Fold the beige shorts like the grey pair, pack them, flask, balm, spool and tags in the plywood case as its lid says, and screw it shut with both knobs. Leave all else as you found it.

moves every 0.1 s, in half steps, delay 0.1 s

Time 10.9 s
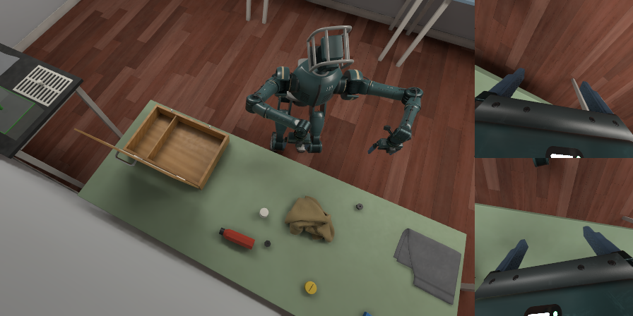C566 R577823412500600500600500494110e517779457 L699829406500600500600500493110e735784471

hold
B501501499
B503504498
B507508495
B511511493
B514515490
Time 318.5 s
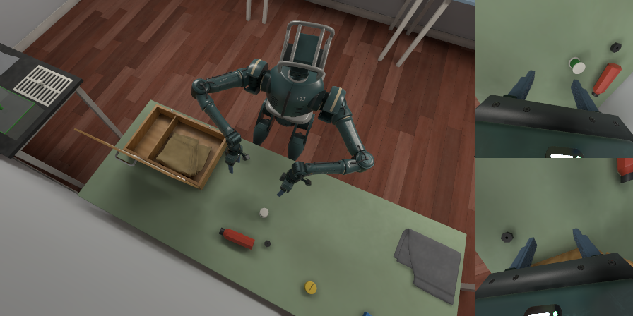C566 R493823380501596472455475414073e452750455 L556823349476596485455476414073e644772366

B500518500
B500515500
B501513500
B501511500
B500509500
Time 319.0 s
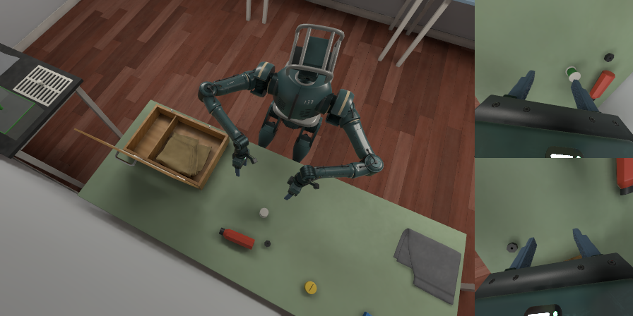C566 R501823376501596472455475414073e459750451 L564823345476596485455476414073e651772363

B500506500
B500503500
B500502502
B502504509
B505508522
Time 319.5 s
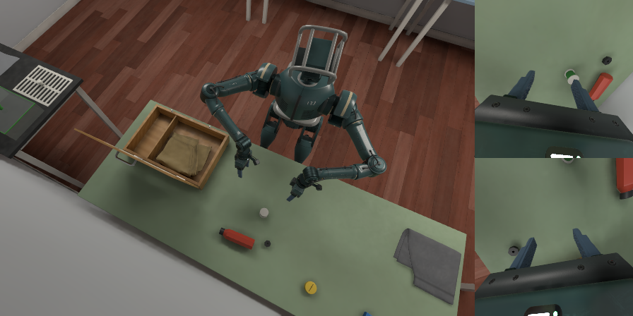C566 R504823375501596472455475414073e462750448 L566823343476596485455476414073e655772362

B508514536
B510520548
B512524557
B513527565
B514529570
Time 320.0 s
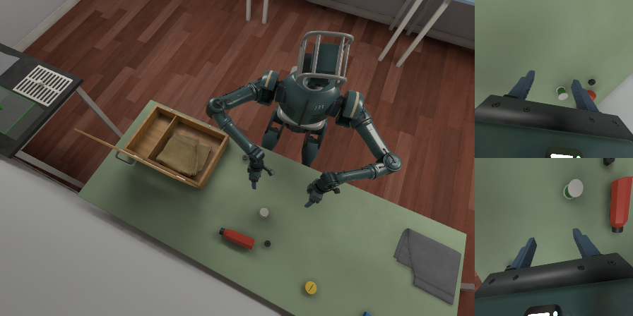C566 R528823354506596472471475408073e476750416 L595823333479596481470476408073e682772368

B514530573
B514530573
B514529571
B513526566
B512523558
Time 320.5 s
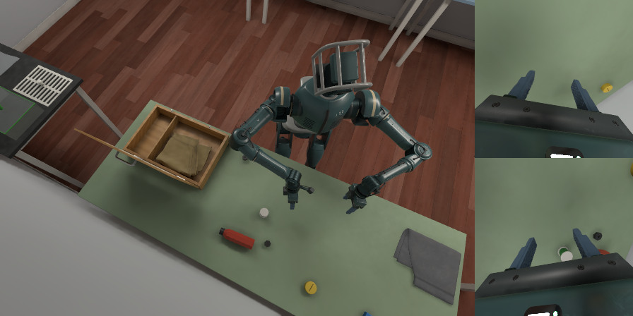C566 R575823329513596475497475403073e508750375 L645823328485596476497476403073e719772385

B510519548
B507514536
B505509523
B502504510
hold
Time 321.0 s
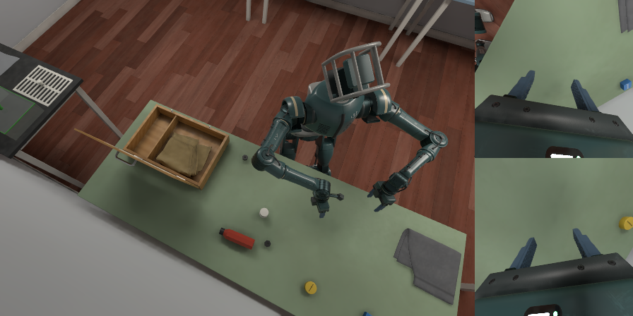C566 R602823322517596477511475404073e525750361 L671823331488596474511476404073e733772396

hold
hold
hold
R491500499500502500500 L506500505500494500500
R480498496501502502500 L511498509499488503500
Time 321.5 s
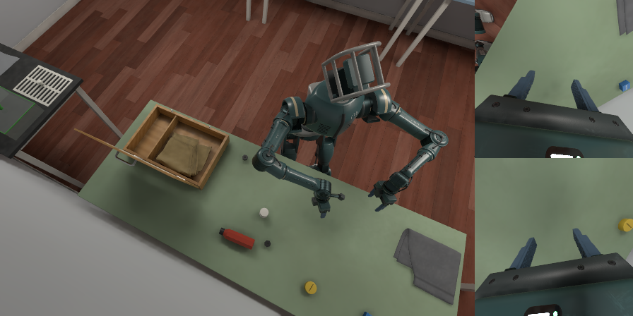C566 R601823322517596477511475404073e524750361 L671823331489596474511476404073e733772396

R467496494501504504500 L519494515499482504500
R460496492503506503500 L525494519499476504500
R453496490503508503500 L530494522499472504500
R448496489501508504503 L532494523499470504503
R446496488501508504500 L532494523499470504500
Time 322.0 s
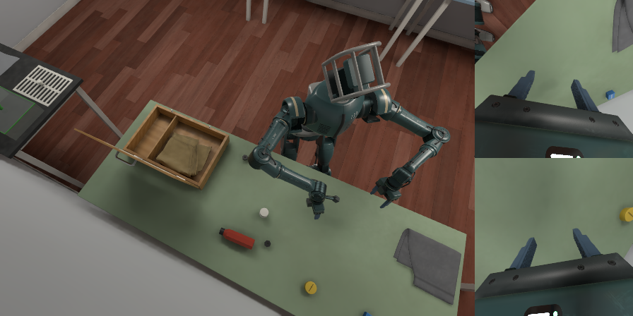C566 R590822320513597478506477403073e517750365 L677822336491595471532475409073e739772403

R446496488501508504500 L532492523499470504500
R448496487503508503500 L533492525499470504500
R448496487504508505500e480496517 L533494525499470504500
R448494487502508506500e482494516 L533494525499470504500
R448494487501508504503e482498516 L533494525499470504503
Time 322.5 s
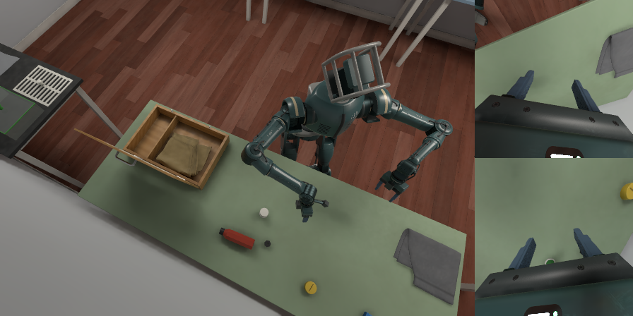C566 R576821317508598479500479402076e511750370 L686820343495595468558477422076e744771413

R448496487503508503500 L531492524497470505500
R448498487503508503503 L532494523497470505500
R450496486502506506500 L533494525499470504500
R450496486502508506500 L533494525499468504500
R449494484501508504500 L533494525499468504500
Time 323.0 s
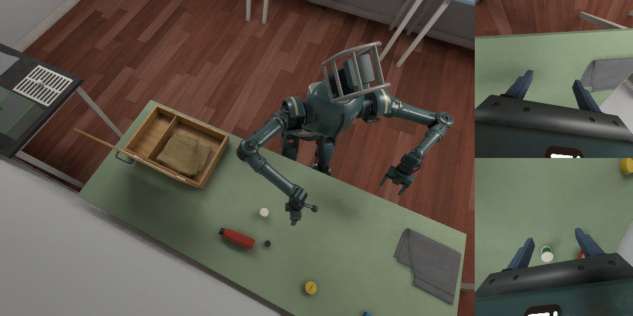C566 R561820313502598481494481402080e506751374 L695818350501594466579479443079e748770423

R449496484503508503500 L533494525500470506504
R449496484503508503500 L533492525500470506500
R450496486501508504503 L533494525499470504500
R452496486501508504500 L531494526499470504500
R451496484503506501500 L533492525499470504500
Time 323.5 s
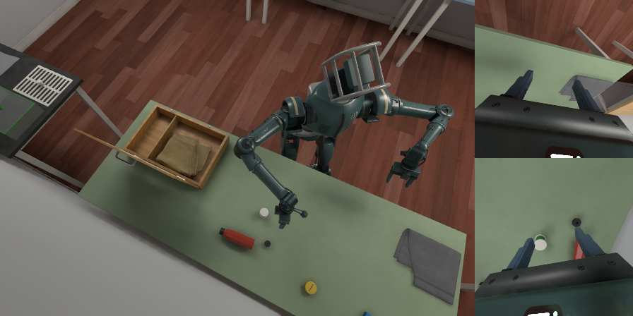C566 R547819309498599483486483402083e503752377 L704816357506594466593483469083e750768434

R451496484502506499500e492500509 L533492525499470504500
R451496484502508499500e494496508 L533494525499470504500
R453494483502508499500 L534494527499470504500
R451496484502508499500 L534494527497470505500
R451498484502506499500 L531494526497470505503
